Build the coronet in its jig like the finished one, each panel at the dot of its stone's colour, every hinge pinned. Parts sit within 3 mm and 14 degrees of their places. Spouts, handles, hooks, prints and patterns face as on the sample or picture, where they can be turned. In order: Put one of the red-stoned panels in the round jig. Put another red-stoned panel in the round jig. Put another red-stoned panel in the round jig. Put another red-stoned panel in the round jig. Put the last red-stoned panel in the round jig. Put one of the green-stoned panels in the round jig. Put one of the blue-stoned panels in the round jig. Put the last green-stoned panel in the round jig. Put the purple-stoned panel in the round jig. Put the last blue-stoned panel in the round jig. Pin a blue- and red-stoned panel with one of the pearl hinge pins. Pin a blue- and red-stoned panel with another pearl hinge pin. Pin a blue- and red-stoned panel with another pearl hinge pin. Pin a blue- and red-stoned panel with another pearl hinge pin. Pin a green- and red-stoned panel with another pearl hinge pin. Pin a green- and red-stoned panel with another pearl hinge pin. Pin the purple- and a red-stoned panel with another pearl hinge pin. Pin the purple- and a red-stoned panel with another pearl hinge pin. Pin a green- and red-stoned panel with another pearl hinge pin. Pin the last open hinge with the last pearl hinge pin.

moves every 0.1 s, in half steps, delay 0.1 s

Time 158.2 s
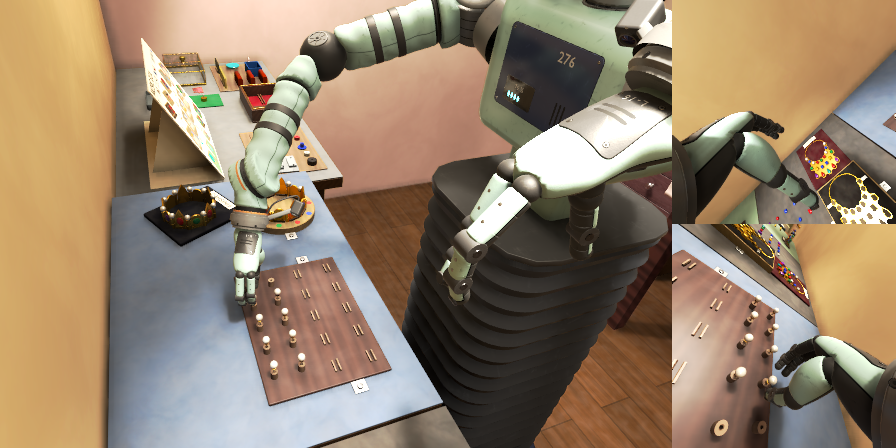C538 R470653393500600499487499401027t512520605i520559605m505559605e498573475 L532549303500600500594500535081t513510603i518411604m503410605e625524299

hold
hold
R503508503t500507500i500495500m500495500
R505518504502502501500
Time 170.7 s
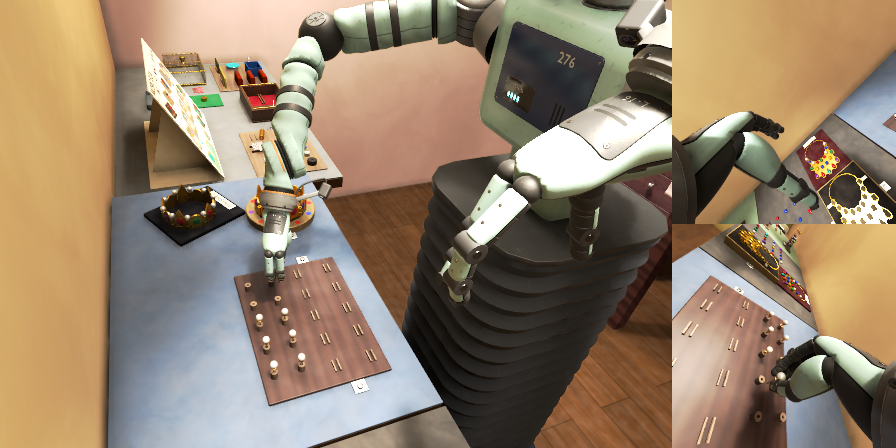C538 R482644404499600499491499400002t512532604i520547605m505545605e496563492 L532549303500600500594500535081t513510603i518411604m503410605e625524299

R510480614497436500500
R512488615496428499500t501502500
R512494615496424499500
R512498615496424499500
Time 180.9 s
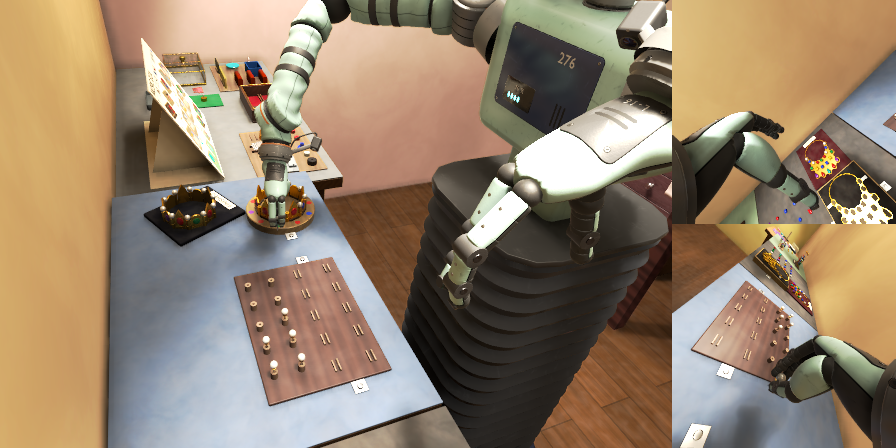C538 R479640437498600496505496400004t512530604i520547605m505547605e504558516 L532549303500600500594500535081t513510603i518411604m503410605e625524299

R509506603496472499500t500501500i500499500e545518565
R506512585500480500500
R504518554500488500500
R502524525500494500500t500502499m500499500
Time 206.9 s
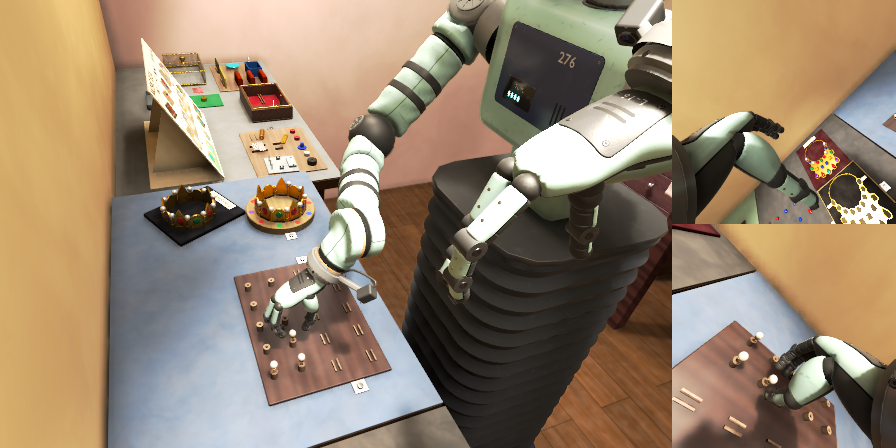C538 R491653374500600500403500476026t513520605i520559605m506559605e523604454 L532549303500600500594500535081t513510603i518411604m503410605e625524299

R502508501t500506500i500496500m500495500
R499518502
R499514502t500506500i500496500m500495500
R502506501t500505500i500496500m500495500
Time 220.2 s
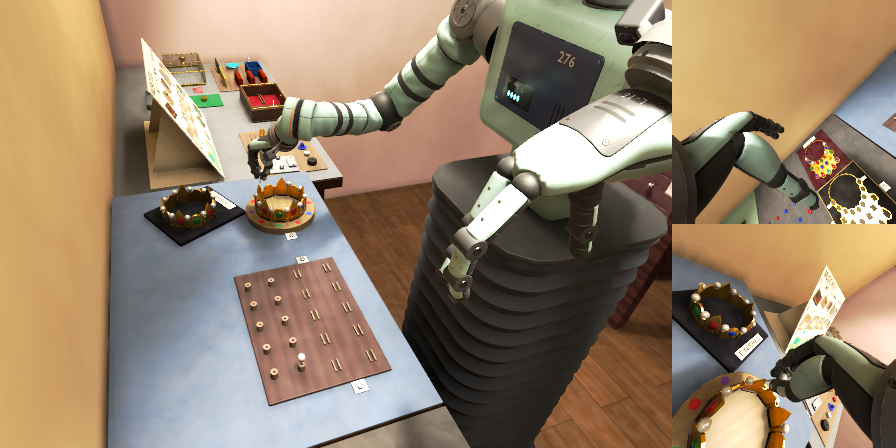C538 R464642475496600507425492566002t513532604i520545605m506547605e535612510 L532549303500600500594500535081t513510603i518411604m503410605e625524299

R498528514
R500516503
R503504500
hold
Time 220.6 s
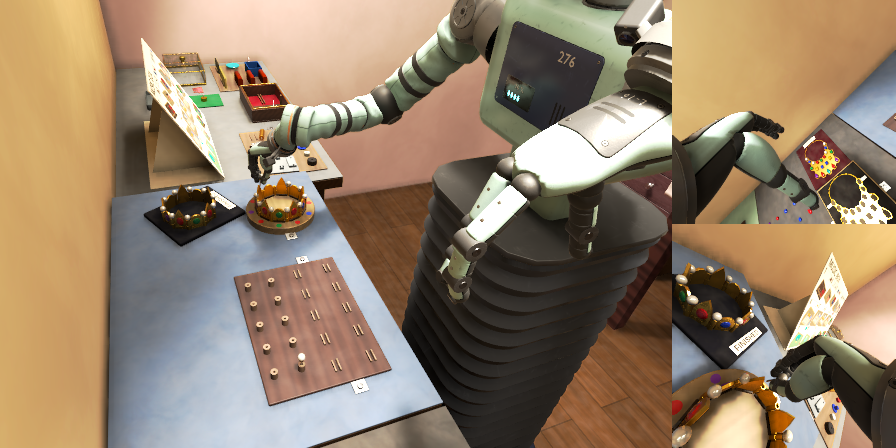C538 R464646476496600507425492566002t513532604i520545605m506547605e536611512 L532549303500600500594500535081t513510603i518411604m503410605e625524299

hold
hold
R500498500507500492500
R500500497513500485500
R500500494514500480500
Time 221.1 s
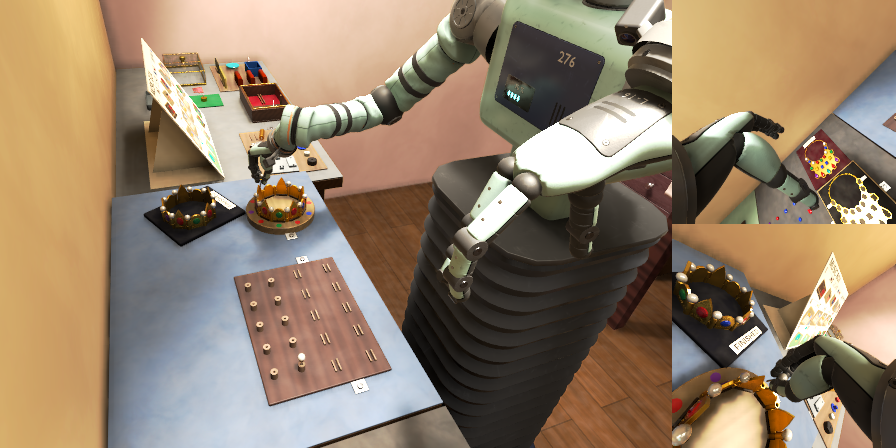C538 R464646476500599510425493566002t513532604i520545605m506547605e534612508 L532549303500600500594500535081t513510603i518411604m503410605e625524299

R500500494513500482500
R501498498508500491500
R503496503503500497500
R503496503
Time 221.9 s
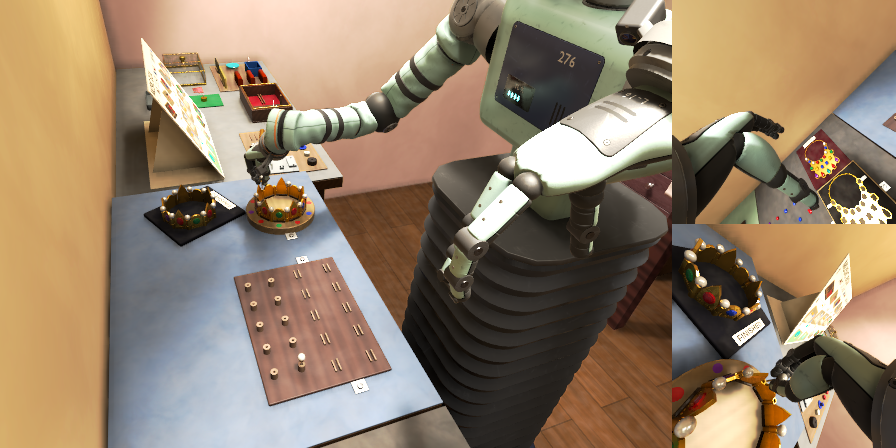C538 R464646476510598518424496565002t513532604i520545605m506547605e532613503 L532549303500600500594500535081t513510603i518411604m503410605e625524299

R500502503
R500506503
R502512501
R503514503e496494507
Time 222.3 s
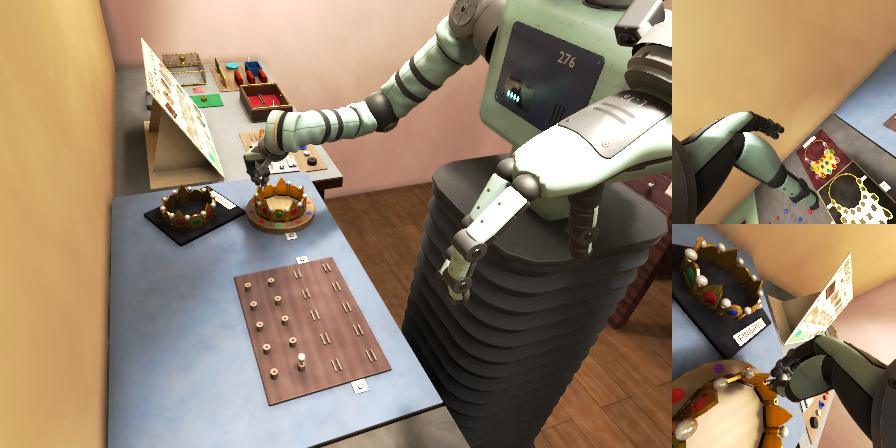C538 R464648476510598518424496565002t513532604i520545605m506547605e532613504 L532549303500600500594500535081t513510603i518411604m503410605e625524299

R502514504
R500508503
hold
hold
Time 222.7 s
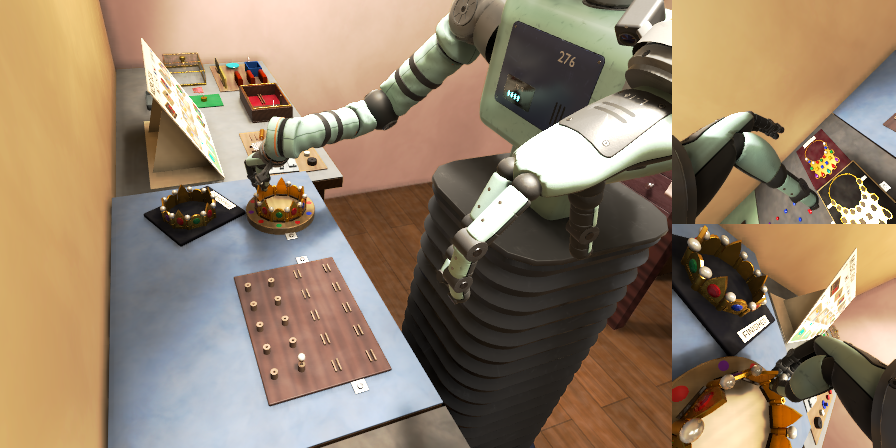C538 R464651476510598518424496565002t513532604i520545605m506547605e532612505 L532549303500600500594500535081t513510603i518411604m503410605e625524299

hold
hold
R502500501t500499500i499500500
R502502501t500495501i500505501m500505500
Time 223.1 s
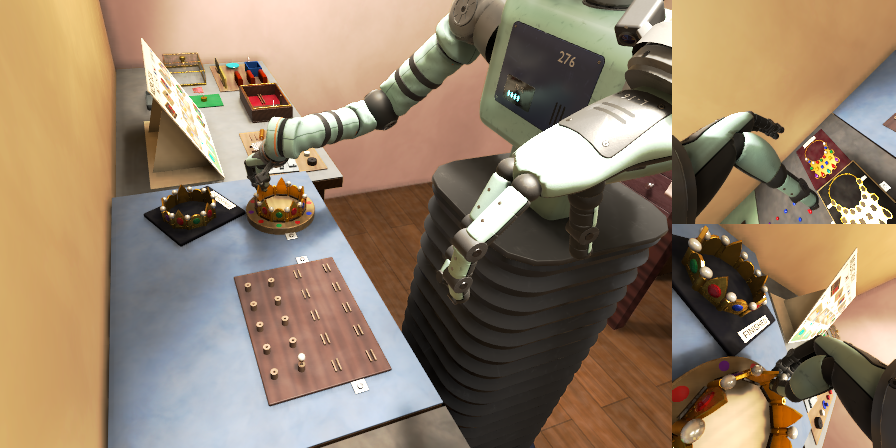C538 R464651476510598518424496565002t513532604i520545605m506547605e532612505 L532549303500600500594500535081t513510603i518411604m503410605e625524299

Rt500490501i501511501m500510500
Rt500489500i500513500m500511500
Rt500492500
hold
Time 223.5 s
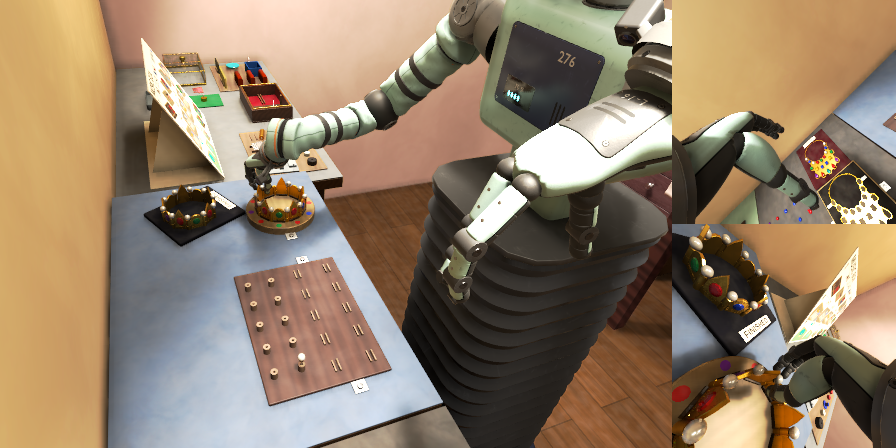C538 R464651476510598518424496565024t513521604i520558605m506558605e532612505 L532549303500600500594500535081t513510603i518411604m503410605e625524299

hold
hold
hold
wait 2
R503480500
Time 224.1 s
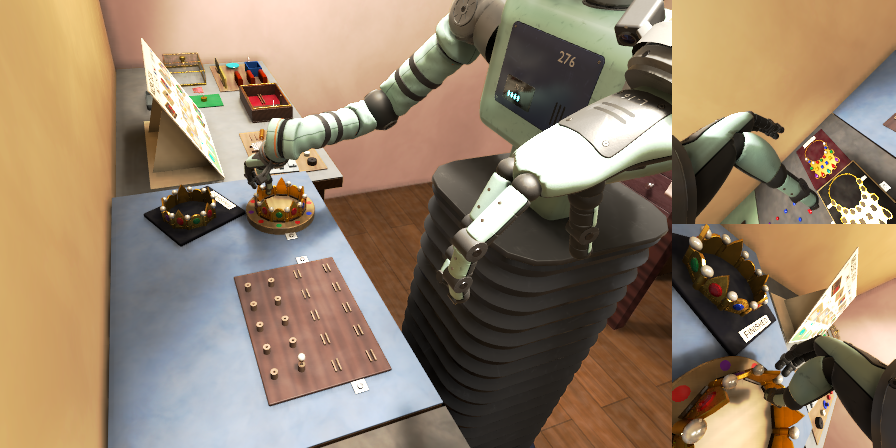C538 R464651476510598518424496565027t513520605i520559605m506559605e532612505 L532549303500600500594500535081t513510603i518411604m503410605e625524299

R504462493499498502500
R512458465499492502500
R521462436499484502500
R527476410499476502500e497510461
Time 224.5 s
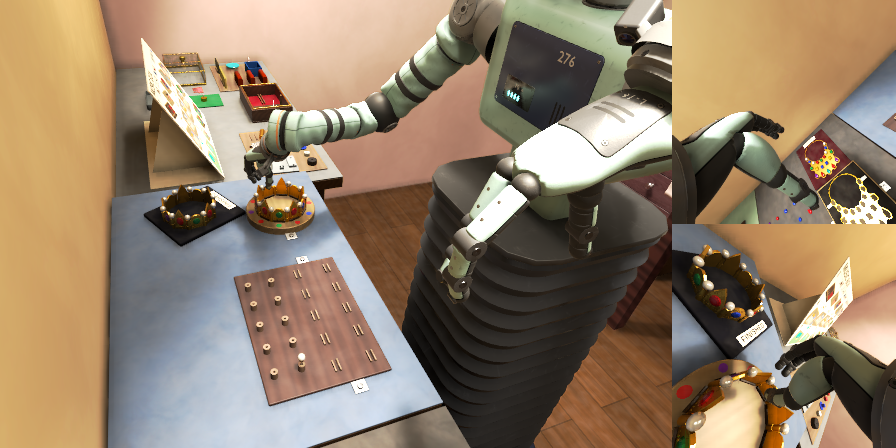C538 R466644470509598517421496562027t513520605i520559605m506559605e533614500 L532549303500600500594500535081t513510603i518411604m503410605e625524299

R530492397496472502500e490504462
R531498393494468500500e489502464
R531498393494464500500e487500466
R532498395493462502500e483494467
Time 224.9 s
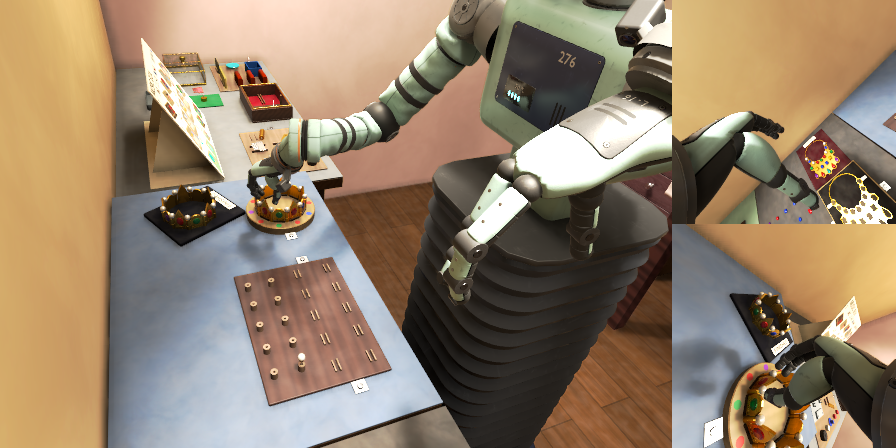C538 R472643447504599516409496542027t513520605i520559605m506559605e530615492 L532549303500600500594500535081t513510603i518411604m503410605e625524299

R532498395492460501500e479490469
R530496394490460499500e473486467
R530498394491458498500e472482465
R530498394493458499500e471480460
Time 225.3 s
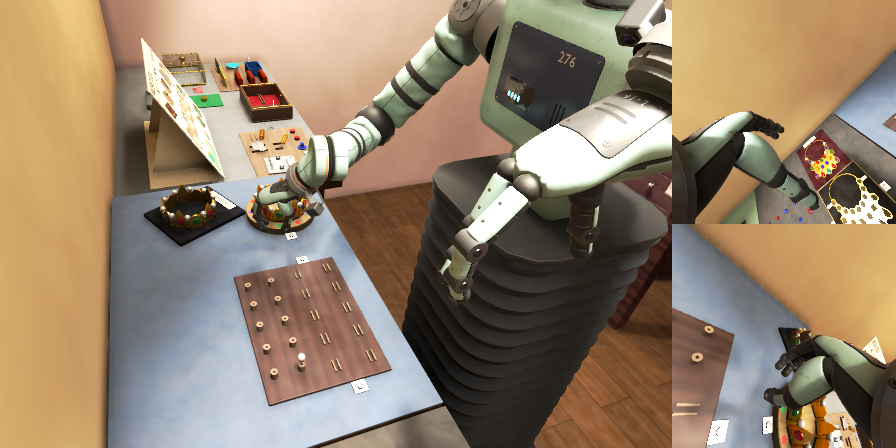C538 R478643423499599512401497514027t513520605i520559605m506559605e525612484 L532549303500600500594500535081t513510603i518411604m503410605e625524299

R530496394491458498500e471478457
R530498394491458498500e474476454
R530498394491460498500e476474448
R530498397493462496500e480472443
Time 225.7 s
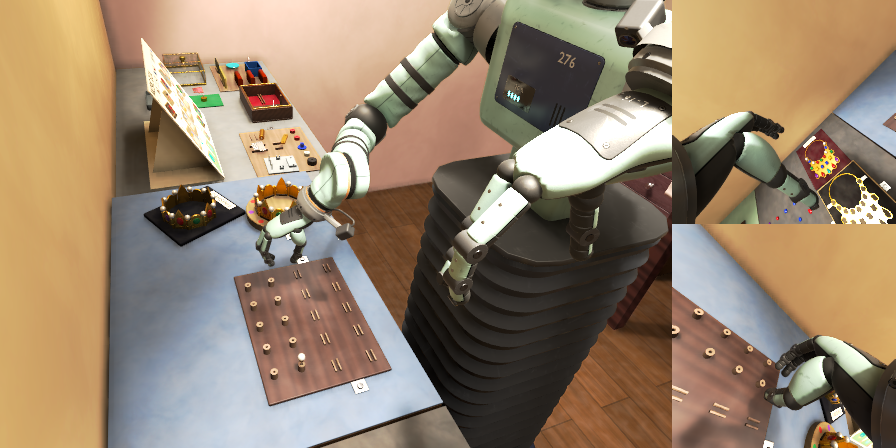C538 R485643399497600507402498482027t513520605i520559605m506559605e520607473 L532549303500600500594500535081t513510603i518411604m503410605e625524299

R529500396493464496500e485472437
R529504396493466496500e492472430
R529512398495470496500e499472428
R523522415495476496500
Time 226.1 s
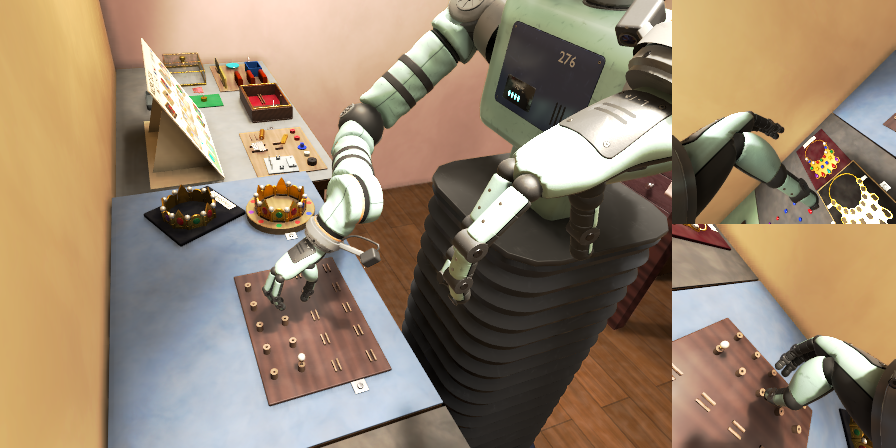C538 R491644375498600503410500457027t513520605i520559605m506559605e518601457 L532549303500600500594500535081t513510603i518411604m503410605e625524299

R518532433494482498500
R511532462496490499500
R505528485
R501516498
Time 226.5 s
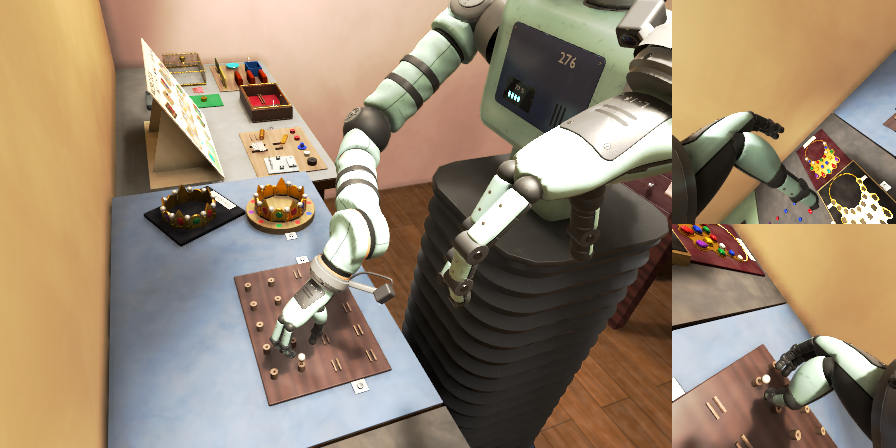C538 R495651362500600501415500447027t513520605i520559605m506559605e521599449 L532549302500600500594500535081t513510603i518411604m503410605e625524299

hold
hold
hold
R500498503
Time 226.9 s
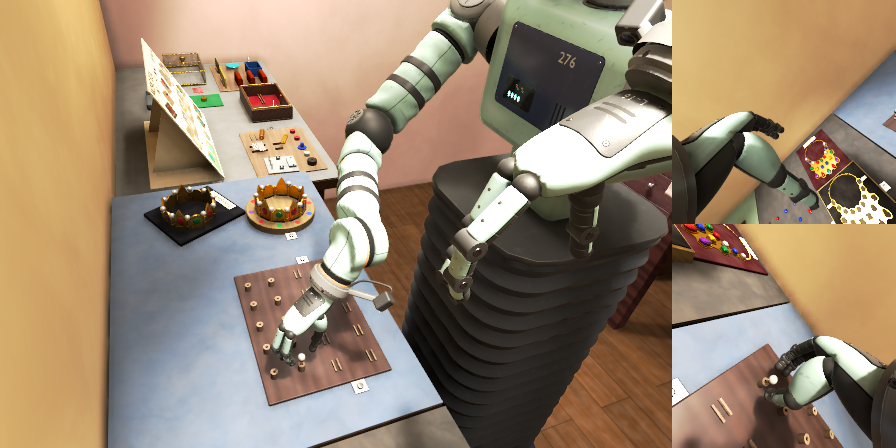C538 R495653362500600500415500447027t513520605i520559605m506559605e521599449 L532549303500600500594500535081t513510603i518411604m503410605e625524299

hold
hold
hold
hold
hold
hold
R502496504
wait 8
R500508500t500506500i500495500m500495500
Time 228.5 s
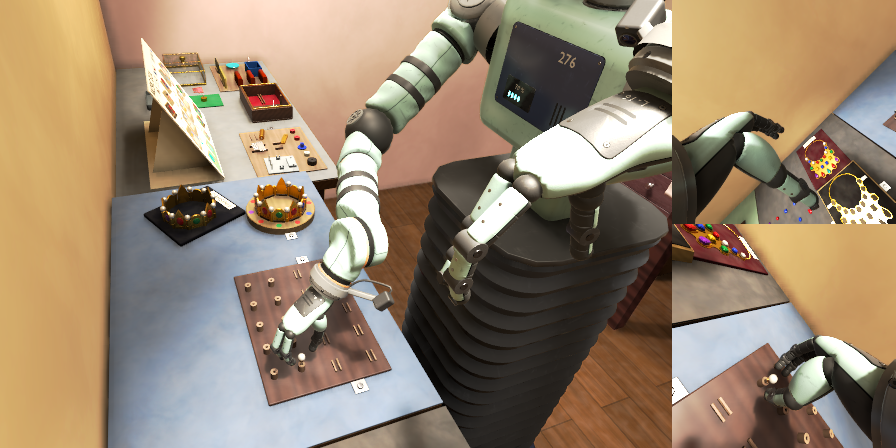C538 R495653362500600500415500447027t513520605i520559605m506559605e521600449 L532549303500600500594500535081t513510603i518411604m503410605e625524299

R501516498
R503512500i500495500m500495500
R502506501t500505500i500495500m500495500
Rt500504500i500495500m500495500
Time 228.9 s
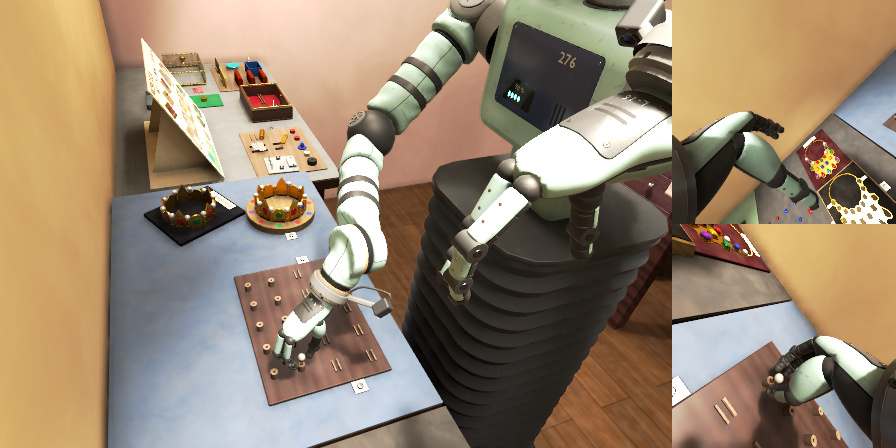C538 R494656362500600500415500447015t513526605i520554605m506553605e522600448 L532549303500600500594500535081t513510603i518411604m503410605e625524299

Rt500505500i500495500m500495500
Rt500505500i500495500m500495500
Rt500502499i500499499m500499499
Rt500502500i500498500m500498500
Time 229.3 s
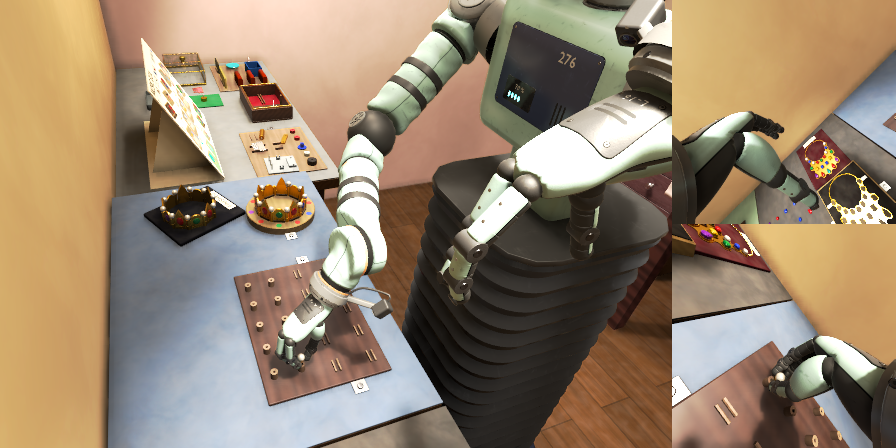C538 R495656362500600500415500447004t513531605i520548605m506548605e522600448 L532549303500600500594500535081t513510603i518411604m503410605e625524299

Rm500499500
Rt500502500
Rm500498499
Rt500502499i500498499
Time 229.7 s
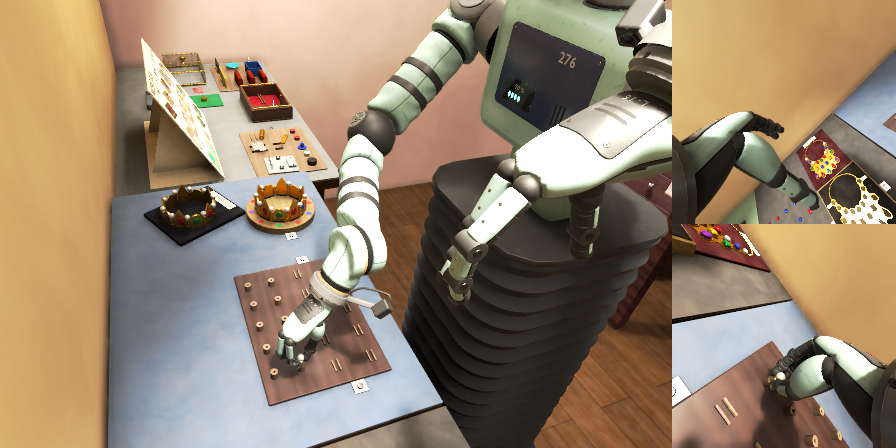C538 R495656362500600500415500447003t513531605i520548606m506547605e522600448 L532549303500600500594500535081t513510603i518411604m503410605e625524299

R503494503
R503480503m500499500
R500462506
R496442520500506500500e483494517
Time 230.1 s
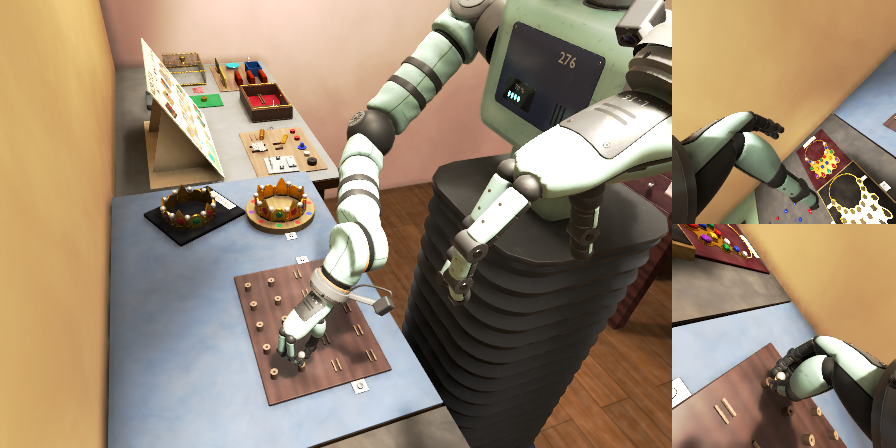C538 R495652362500600500415500447002t513532604i520547605m506546605e521600449 L532549303500600500594500535081t513510603i518411604m503410605e625524299

R493434542500516500500e482500530
R487444570500530503500
R482460595500542503500
R480478607502552501500
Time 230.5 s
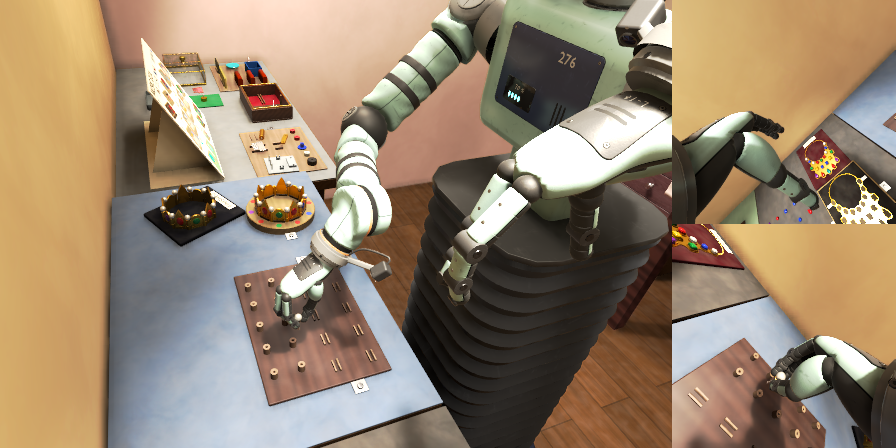C538 R492641376499600500406499466002t513532604i520547605m506545605e520603459 L532549303500600500594500535081t513510603i518411604m503410605e625524299

R479488611503560503500e533544541
R480494609505564504500e542544531
R480498609505568504500e554544520
R480500609506570502500
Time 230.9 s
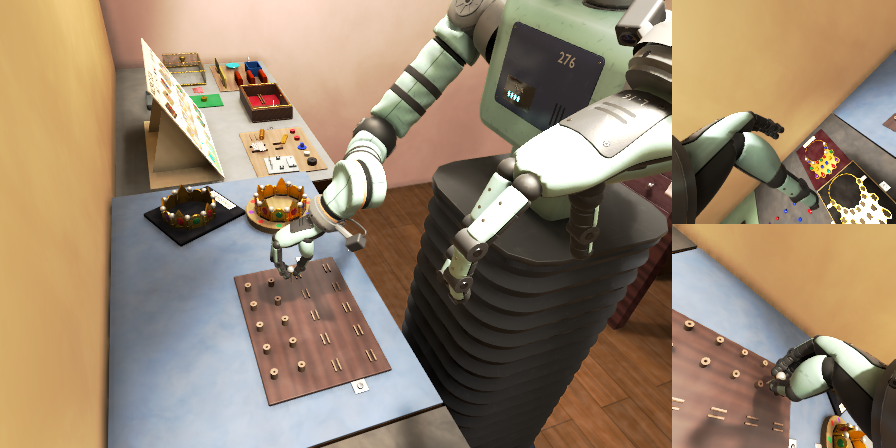C538 R487639399498600502401498512002t513532604i520547605m506545605e529613467 L532549303500600500594500535081t513510603i518411604m503410605e625524299

R479498611506570502500
R479500611506570502500
R479500611506568502500e549520486
R480500612506566502500t501502500e537514487
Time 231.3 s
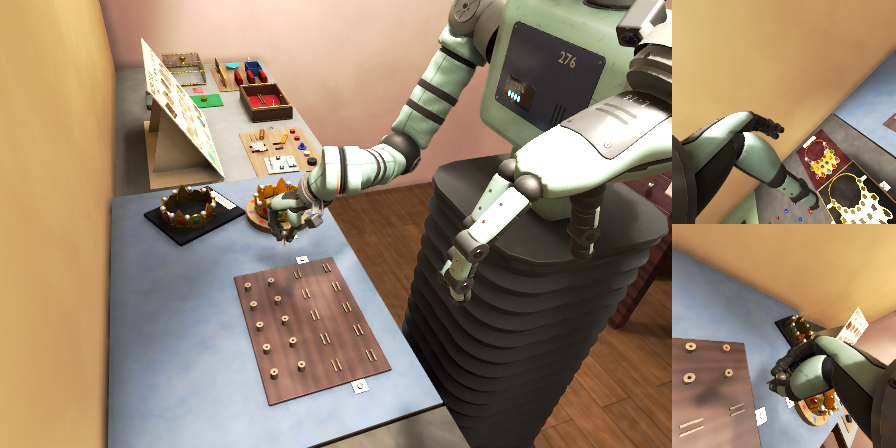C538 R482639423499600505420496560002t513532604i520547605m506545605e542620466 L532549303500600500594500535081t513510603i518411604m503410605e625524299

R480500612506562500500e525508490
R479500611506556500500i499499500e513504498
R479500611504548501500
R479500611503534500500
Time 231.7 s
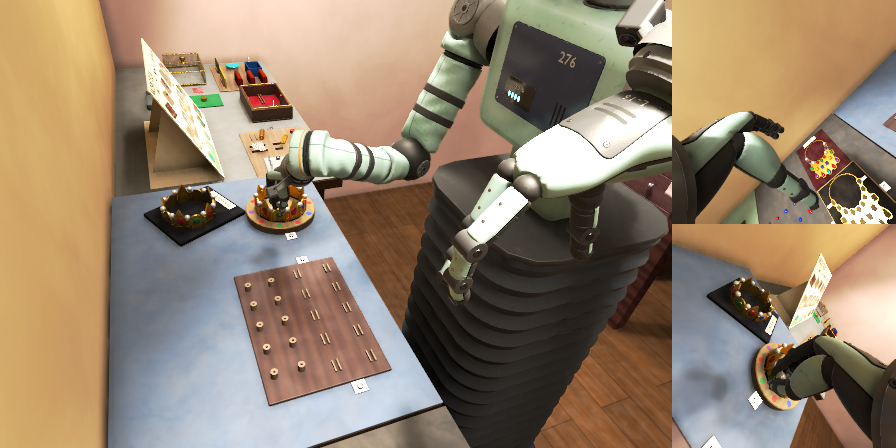C538 R477639447502600507451495587002t513532604i520548605m506545605e545621465 L532549303500600500594500535081t513510603i518411604m503410605e625524299

R480500612503522500500t500501500e502506531
R480502612e502508547
R480504607e495506567
R483510593e493504573
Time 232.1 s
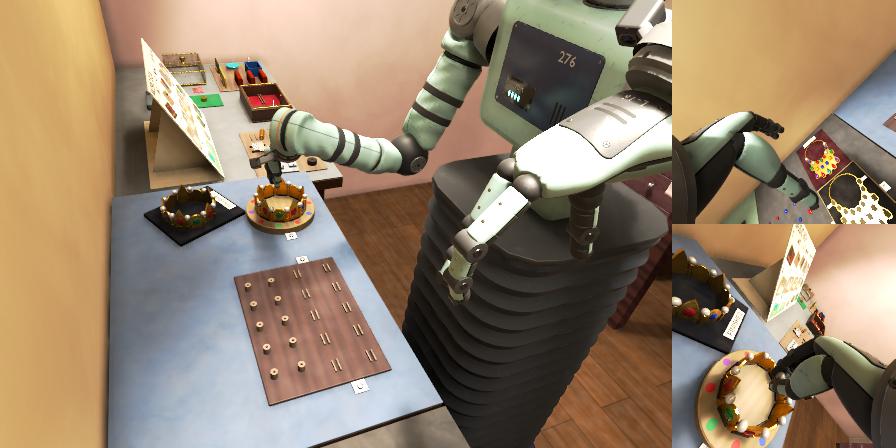C538 R473640471503600508460494591002t513532605i520547605m506545605e545623476 L532549303500600500594500535081t513510603i518411604m503410605e625524299

R486514575e495500567
R492522546i500499500e499498547
R498524517t500501500e502498525
R502516504
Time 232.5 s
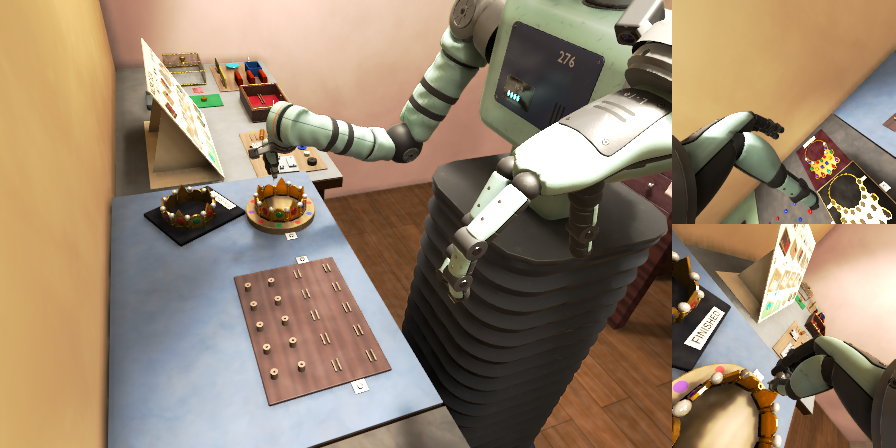C538 R471645481503600508460494591002t513532605i520548606m506545605e545623486 L532549303500600500594500535081t513510603i518411604m503410605e625524299

hold
Rt500501499
hold
hold
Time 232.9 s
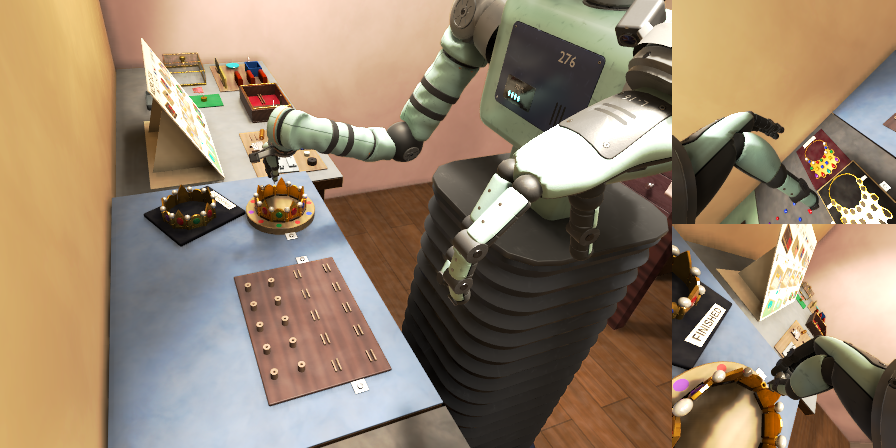C538 R471646481503600509460493591002t513532605i520548606m506545605e545623487 L532549303500600500594500535081t513510603i518411604m503410605e625524299

hold
hold
R505498504492500509500
R507502504487500515500
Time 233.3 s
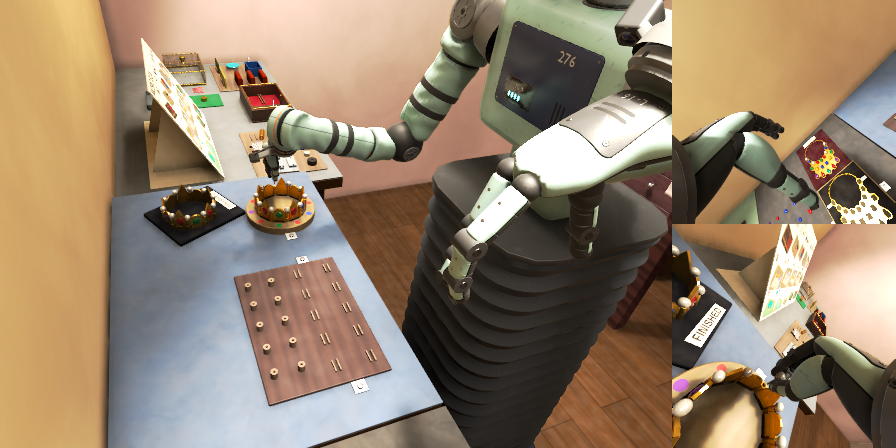C538 R471646481500600506460494591002t513532604i520547606m506545605e546623488 L532549303500600500594500535081t513510603i518411604m503410605e625524299

R506508502491500511500
R502512504496500505500
R502512504
R502510501
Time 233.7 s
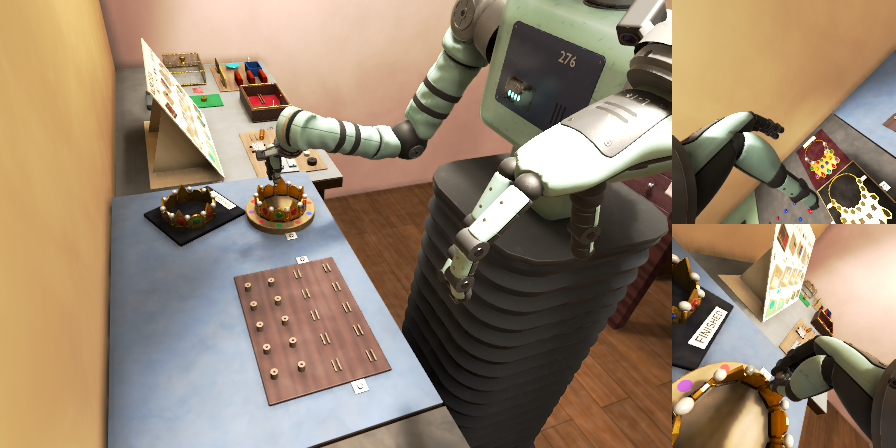C538 R471649482495600502460496592002t513532604i520547606m506545605e548623492 L532549303500600500594500535081t513510603i518411604m503410605e625524299

R502506501
hold
hold
hold
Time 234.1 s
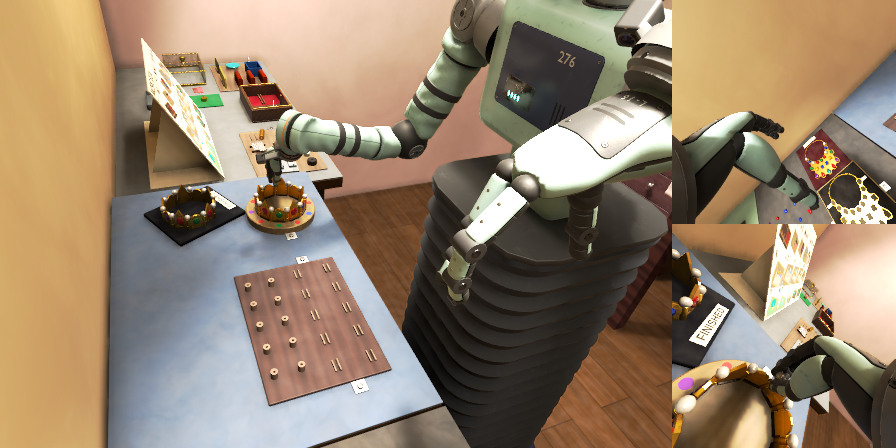C538 R471650481495600502460496592002t513532604i520547606m506545605e548623492 L532549303500600500594500535081t513510603i518411604m503410605e625524299

hold
hold
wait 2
R502500501
R502502501t500501500i500499500
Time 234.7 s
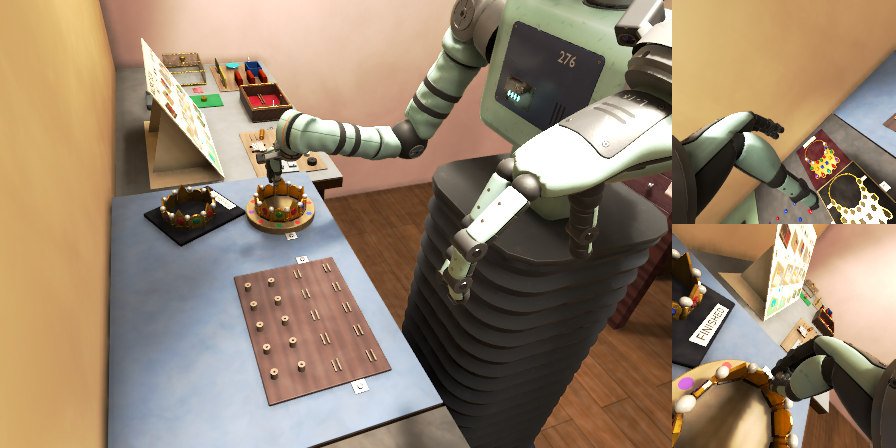C538 R471650481495600502460496592002t513532604i520547606m506545605e548623492 L532549303500600500594500535081t513510603i518411604m503410605e625524299

Rt500499500i500501500m500501500
R500498503t500498500i500502500m500502500
Rt500497500i500503500m500503500
Rt500496500i500504500m500504500
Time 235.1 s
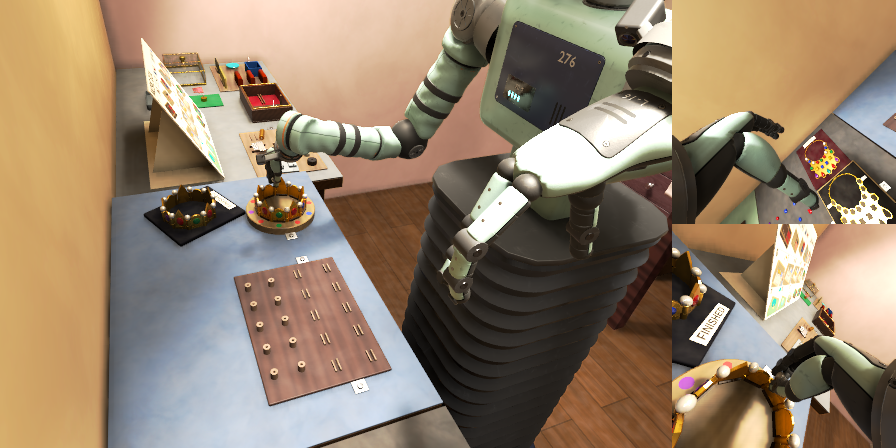C538 R471650481495600502460496592005t513530604i520549606m506547605e548623492 L532549303500600500594500535081t513510603i518411604m503410605e625524299

Rt500491500i500508500m500510500
Rt500491500i500509499m500511500
hold
Ri500504500
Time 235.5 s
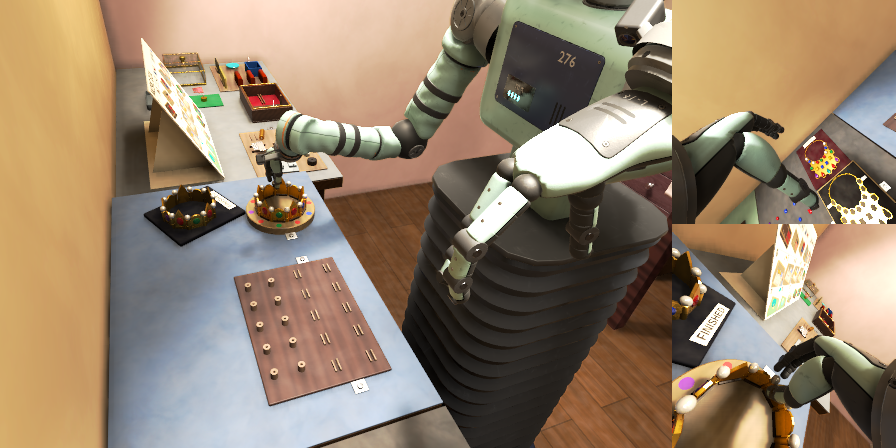C538 R471650481495600502460496592024t513521604i520558605m506558605e548623492 L532549303500600500594500535081t513510603i518411604m503410605e625524299

hold
Rt500499500
R502494501t500497500i500502500m500502500
R502480501t500492500i500507500m500508500
R502462501t500487500i500512500m500513500e494500492
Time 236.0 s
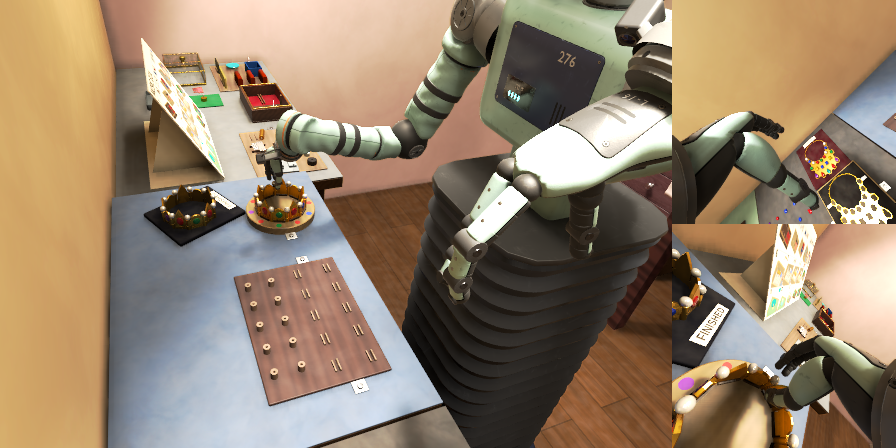C538 R471648481495600502460496592032t512517604i520562605m506562605e548623491 L532549303500600500594500535081t513510603i518411604m503410605e625524299

R504438501500492500500t500486500i500514500m500514500e492500491
R507420498500480500500e495500490
R522414487500456497500e503498508
R538416477501432496500e511498533
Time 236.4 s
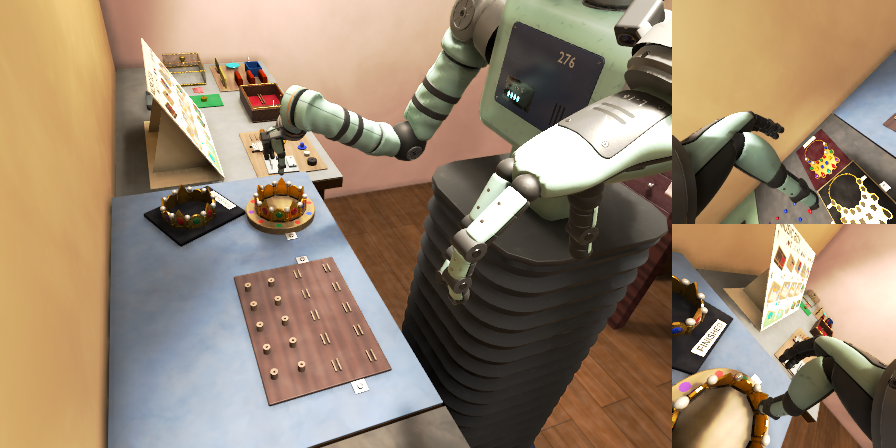C538 R473633480496600501444497583058t512504604i520575606m506575605e548623491 L532549303500600500594500535081t513510603i518411604m503410605e625524299

R551426468501418496500e518498547
R562438461500414494500e519498545
R565446458500418494500e516498530
R561452457501430496500e513502506
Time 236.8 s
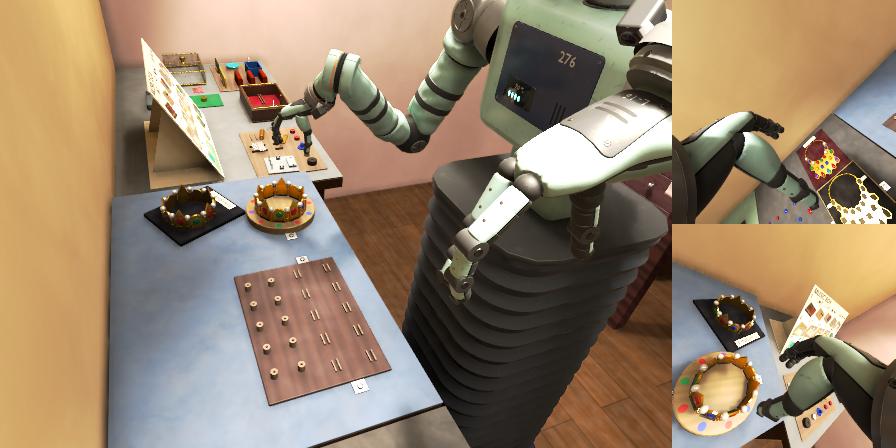C538 R486618471498600500406499535059t512504604i520576605m506576605e552623500 L532549303500600500594500535081t513510603i518411604m503410605e625524299

R547462467500452497500e506504487
R532474478500472497500e499502489
R515488489500486497500
R504496498
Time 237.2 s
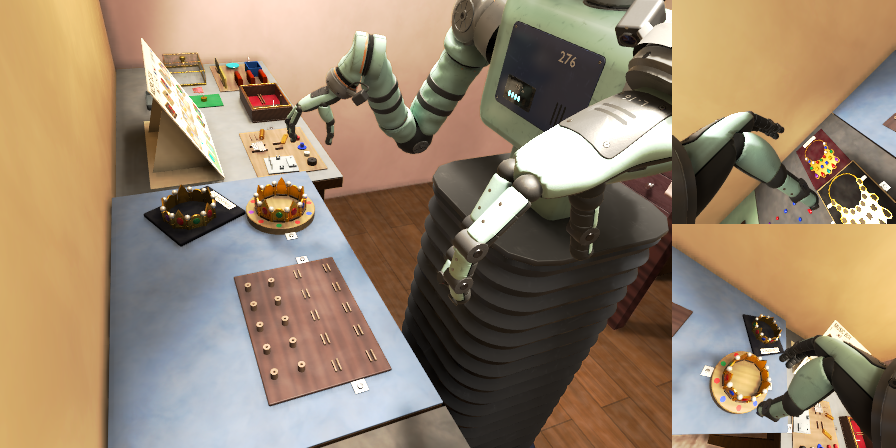C538 R493613466500600500400500510059t512504604i520576605m506576605e552623498 L532549303500600500594500535081t513510603i518411604m503410605e625524299

hold
hold
hold
hold
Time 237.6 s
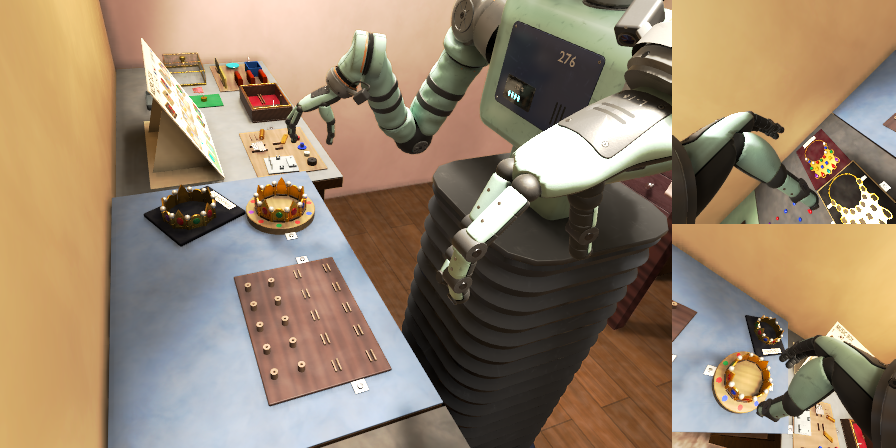C538 R493613466500600500400500510059t512504604i520576605m506576605e552623498 L532549303500600500594500535081t513510603i518411604m503410605e625524299

hold
hold
hold
hold
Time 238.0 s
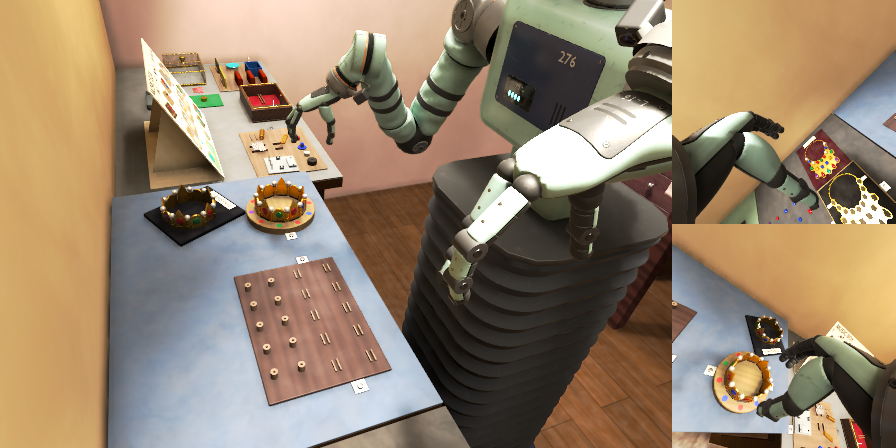C538 R493613466500600500400500510059t512504604i520576605m506576605e552623498 L532549303500600500594500535081t513510603i518411604m503410605e625524299

hold
hold
hold
hold
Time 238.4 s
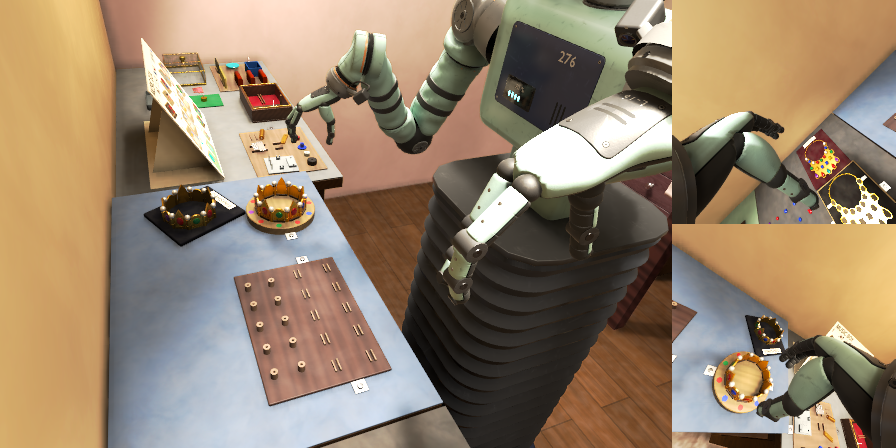C538 R493613466500600500400500510059t512504604i520576605m506576605e552623498 L532549303500600500594500535081t513510603i518411604m503410605e625524299

done
